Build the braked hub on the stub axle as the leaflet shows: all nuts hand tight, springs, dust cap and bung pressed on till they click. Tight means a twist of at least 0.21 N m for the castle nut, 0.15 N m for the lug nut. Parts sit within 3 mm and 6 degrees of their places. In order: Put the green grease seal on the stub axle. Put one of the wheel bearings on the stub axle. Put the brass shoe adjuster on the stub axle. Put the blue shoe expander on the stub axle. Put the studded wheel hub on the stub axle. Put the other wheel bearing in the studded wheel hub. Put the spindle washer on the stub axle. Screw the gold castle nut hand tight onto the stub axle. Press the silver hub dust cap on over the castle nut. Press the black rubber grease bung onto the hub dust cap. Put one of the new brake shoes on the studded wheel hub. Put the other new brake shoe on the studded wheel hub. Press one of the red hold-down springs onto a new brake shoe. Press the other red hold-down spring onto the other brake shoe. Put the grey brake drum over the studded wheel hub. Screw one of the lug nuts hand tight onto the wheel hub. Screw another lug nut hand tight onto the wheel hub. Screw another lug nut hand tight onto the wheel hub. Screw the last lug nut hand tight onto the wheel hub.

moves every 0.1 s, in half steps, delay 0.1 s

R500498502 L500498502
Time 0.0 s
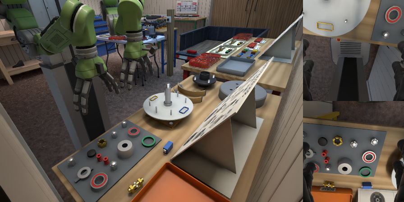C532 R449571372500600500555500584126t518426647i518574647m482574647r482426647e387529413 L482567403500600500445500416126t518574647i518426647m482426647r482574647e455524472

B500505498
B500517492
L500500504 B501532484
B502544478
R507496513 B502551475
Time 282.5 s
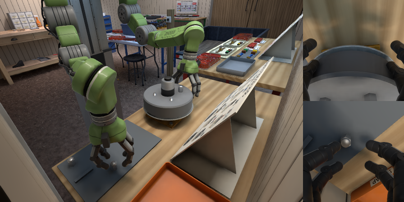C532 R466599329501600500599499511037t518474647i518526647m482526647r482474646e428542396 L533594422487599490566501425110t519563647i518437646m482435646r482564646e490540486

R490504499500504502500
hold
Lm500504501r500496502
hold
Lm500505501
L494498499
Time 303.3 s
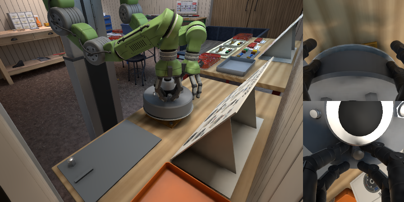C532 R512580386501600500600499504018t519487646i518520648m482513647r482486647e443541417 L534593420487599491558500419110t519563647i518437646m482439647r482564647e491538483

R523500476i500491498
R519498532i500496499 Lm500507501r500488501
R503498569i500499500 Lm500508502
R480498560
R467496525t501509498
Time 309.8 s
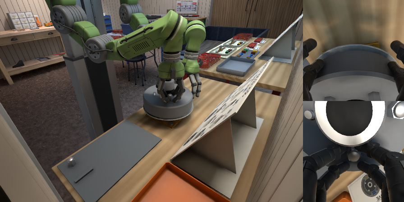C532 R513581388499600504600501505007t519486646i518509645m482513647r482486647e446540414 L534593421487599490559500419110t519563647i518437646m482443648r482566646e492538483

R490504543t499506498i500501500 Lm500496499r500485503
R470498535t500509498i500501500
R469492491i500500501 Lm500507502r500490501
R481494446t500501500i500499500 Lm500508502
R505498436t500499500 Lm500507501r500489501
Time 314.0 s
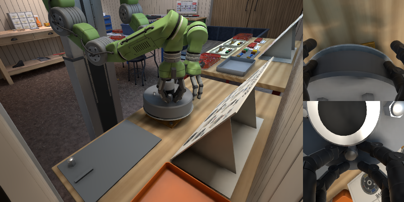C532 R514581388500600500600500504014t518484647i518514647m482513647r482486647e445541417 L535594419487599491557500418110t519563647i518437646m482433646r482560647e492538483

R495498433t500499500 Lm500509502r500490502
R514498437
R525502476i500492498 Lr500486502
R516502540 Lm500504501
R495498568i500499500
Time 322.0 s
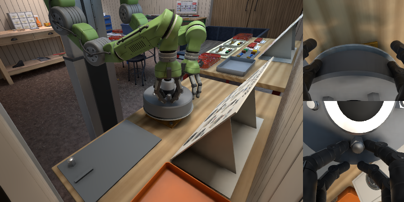C532 R511580383500600500600500500019t519486646i518522649m482513647r482486647e444541415 L534593420487599490558500418110t519563647i518437646m482440647r482566647e491538483

R516500542i500497499 Lm500506501r500486502
R497498568i500500499
R474498560i500501500
R464500535t504502500
R475494469t504506498 Lr500491501
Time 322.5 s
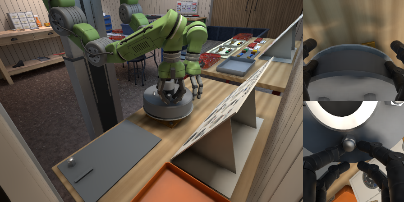C532 R513582387500600500600500501016t516481648i518514646m482513647r482486647e444542417 L535594419487599491557500418110t519563647i518437646m482434646r482561647e491538483

R493498435t501501500 Lm500510502
R514500441
R524504486i500490497 Lm500505501r500485502
R518500542i500497499 Lm500506501
R497498568
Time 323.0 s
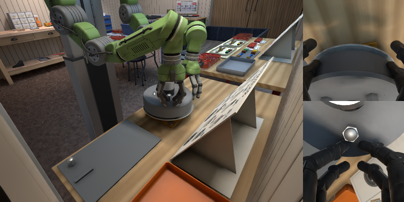C532 R514581380500600501600500500012t519486647i518514647m482513647r482486647e447540413 L535593419487599491558500418110t519563647i518437646m482437647r482563646e492538483

R474498560i500501500
R464500533t504503499 Lr500490502
R475494469t503506498 Lm500512503
R493498435t501501499i500499500 Lr500489503
R514500441i500494499
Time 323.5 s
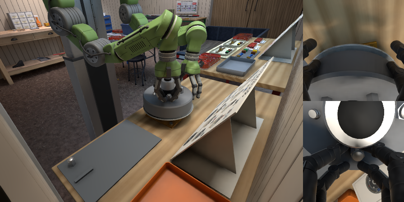C532 R511581387500600500600500501017t518486647i518520648m482513647r482486647e443542416 L534593420487599491558500418110t519563647i518437646m482439647r482565646e491538483

R524502484t500499500i500491498 Lm500505501r500486503
R518498542i500497499 Lm500506501r500487503
R497498568 Lm500507501r500488502
R474498560
R464500535t505503499i500501500 Lm500510502
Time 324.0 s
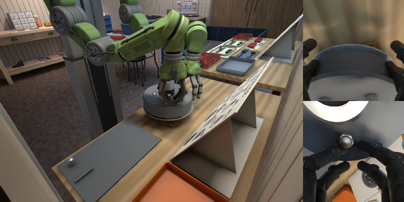C532 R514581383500600498600500500014t514484647i518513646m482513647r482486647e446541415 L535593419487599491557500418110t519563647i518437646m482435646r482561647e491538483

R475494469t503506498 Lm500512502
R493498435t501501500i500499500 Lr500489502
R514500439
R524502486i500491498 Lm500505501r500486502
R518498542i500497499 Lm500506501r500486502
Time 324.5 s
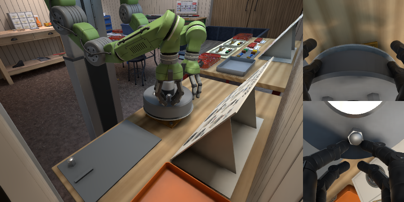C532 R512581380500600500600500500014t519486647i518516647m482513647r482486647e446541413 L534593420487599491558500418110t519563647i518437646m482439647r482565647e492538483

R497498568i500499500 Lm500507502
R474498560t501502499
R464500535t504503499 Lm500510502
R475494469t503506498 Lm500512502r500491502
R495498435t501501500 Lm500510502r500489502
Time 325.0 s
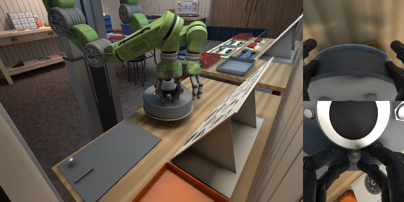C532 R511581388500600500600500500014t518485647i518515647m482513647r482486647e443543417 L535593419487599491557500418110t519563647i518437646m482436646r482563647e491538483

R514500439i500495498
R521502470i500491497 Lm500505501
R515498493i500498499 Lm500506501r500486502
R504496502 Lm500507501
hold
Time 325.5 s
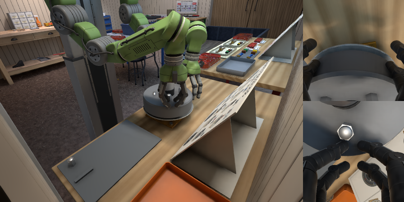C532 R515582379500600501600500500011t519486647i518513646m482513647r482486647e448540412 L535593419487599491558500418110t519563647i518437646m482437647r482563647e491538483

hold
Lr500488502
Rt500499500i500502500m500502500r500498500
R488500497500492500500t500493500i500507500m500508500r500493500
R480500496500480500500t500492500i500509500m500509500r500492500
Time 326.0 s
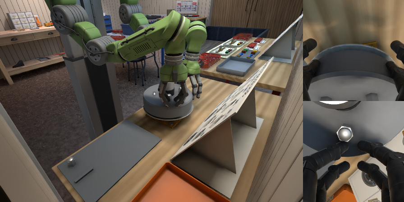C532 R515581380500600500600500500012t519486647i518514646m482514647r482486647e448540412 L535593420487599491558500418110t519563647i518437646m482437647r482563646e491538483

R484500496500472500500
R496498498500468500500
R504498498500468500500m500501500
R506498501500472498500
R499498510500482498500
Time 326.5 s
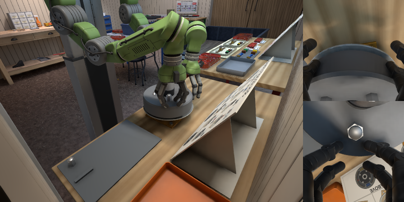C532 R514582379500600500597500523029t519478647i518523646m482522647r482478647e447540412 L535593420487599491558500419110t519563647i518437646m482437647r482563646e491538483

R492498521
R487498525
R488498523
R491498513
R493498505
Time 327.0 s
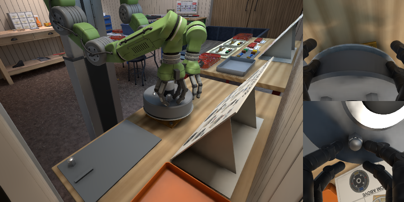C532 R513582384500600500595500531029t519478647i518523646m482522647r482478647e445541415 L535593420487599491558500419110t519563647i518437646m482437647r482563646e491538483

hold
hold
Rt500506500i500495500
Rt500526493i500482495
Rt500530489i500480492
Rt500524489i500480492
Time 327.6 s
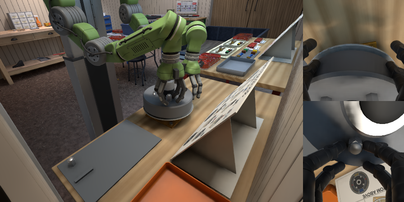C532 R513582385500600500595500531023t519482647i518521646m482522647r482478647e445541415 L535593420487599491558500418110t519563647i518437646m482437647r482563646e491538483

Rt500531481 Lr500489503
R498498500t500532478
Rt500532477i500478491
hold
Rt500529479i500475490
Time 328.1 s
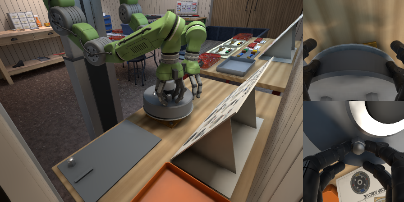C532 R512582384500600500595500531013t519493644i518522646m482522647r482478647e445541415 L534593420487599490558500419110t519563647i518437646m482437647r482563647e491539483

hold
Lm500507502r500489502
hold
R502496502500504500500 Lm500507502r500489501
R500496502500516500500
R498496502500530500500
R496496502500540500500
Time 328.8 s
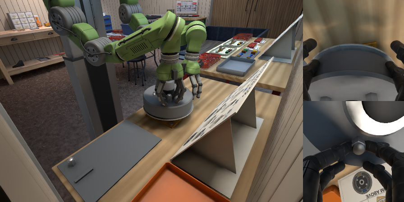C532 R512582384500600500597500525012t518494644i518522646m482522647r482478647e445541415 L535593420487599490559500419110t519563647i518437646m482436647r482562647e491538483

R496496502500540500500 Lm500508501
R498496502500526500500 Lr500490502
hold
Lr500490502
hold
R502496500500502498500t501523485i500480493 Lm500508501r500490502
R504496500500492498500t500508496i500493498
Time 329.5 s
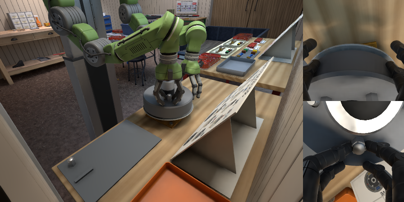C532 R511582384499600500600501505013t517494644i518523646m482522647r482478647e444542415 L534593420487599491559500419110t519563647i518437646m482437647r482563647e492538483

R506496499500482500500t500499500i500501500m500501500
R506496499500478500500t500499500i500501500m500502500r500498500 Lr500490502
R504496498500478500500t500500499i500502500m500503500r500497500
R500496500500486498500t500501499i500503500m500503500r500496500
R498492500500494498500t501495499i500506500m500506500r500494500
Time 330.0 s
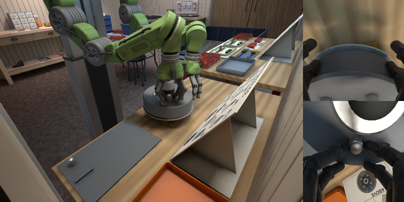C532 R512582384500600500598500520019t517489645i518523646m482524647r482476647e445541415 L535593420487599490558500419110t519563647i518437646m482437646r482563647e491538483

R496482500t501487500i500506500
R494474497t501484501i500503501m500502500r500498500
R477466490500496500500t501490501i500500501m500498500r500501500
R454462479502494500500t501497501i500497500m500497500r500503500
R425466466502490500500 L479500494502500500500
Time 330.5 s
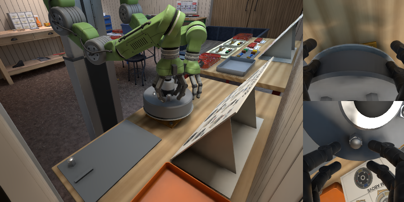C532 R512577384500600500597500523040t518473646i518529647m482529647r482472647e445540415 L535593420487599490558500418110t519563647i518437646m482437646r482563647e491538483

R404476456500488500500 L471502491504498498500m500507502
R391486449500486502500 L471502493504496500500
R389492446500486502500 L470502495502494502500
R387498446502488502500 L472502495500494502500
R387502446502488500500 L472502495500494502500
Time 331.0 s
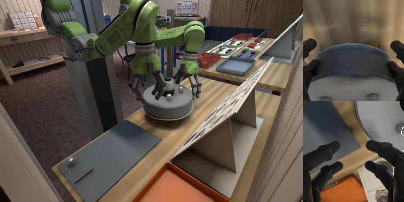C532 R490571373501600500594499533037t519474646i518527646m482526647r482474647e431537415 L534593420489599491561500421110t519563647i518437646m482436646r482565646e490539484

R389510446500486500500 Lm500509502r500487502
R391518447500486502500 Lm500510502
R393532449500486502500 Lr500486503
R397542449500486502500 Lr500485503
R400554452500488502500 Lm500511502
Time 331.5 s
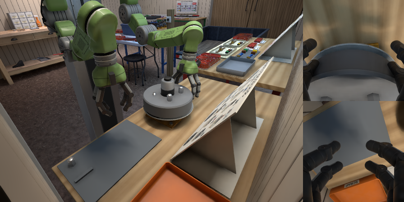C532 R464574360501600501590499544037t519474646i518527646m482526647r482474647e419538417 L533593421490599491563500423110t519563647i518437646m482435646r482566646e489539485

R402560454500488502500 Lr500484503
R404564456500486500500
R408564456498486500500 Lm500512502r500483503
R410562457498488500500
R416560459498488500500 Lr500482503
